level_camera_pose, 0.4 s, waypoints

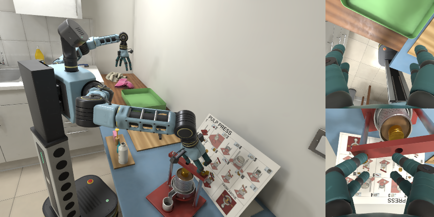R 176 480 532, 37 89 26, -59 0 81, 40, tips 19 -28 131, 19 28 131, -19 28 131, -19 -27 131. L -273 376 1424, 0 100 0, 75 0 -66, 112, tips 19 66 131, 19 -66 131, -19 -66 131, -19 66 131. Base. Camera 1508, 4 45 89, 100 -10 0
R544620383537589526441500581040t500500500i500500500m500500500r500500500 L432594606500600500575500434112t500500500i500500500m500500500r500500500 B500500500

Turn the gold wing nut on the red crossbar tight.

R545620386537589527441500581038t500502499i500500499 B500500501
